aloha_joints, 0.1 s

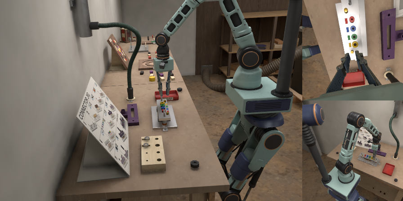R joints 14 20 -1 119 1 41 -113, 429 -101 977, 0 1 -100, 99 13 0, 22. Torso joints 397. Base. Camera 515 1208 1503, -1 -92 -40, -100 3 -5
[0.248, 0.353, -0.009, 2.071, 0.025, 0.718, -1.975, 0.16, 0.397, 0.000, 0.000, 0.000]

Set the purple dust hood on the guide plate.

[0.228, 0.387, -0.006, 1.994, 0.022, 0.762, -1.941, 0.16, 0.397, 0.000, 0.000, 0.000]
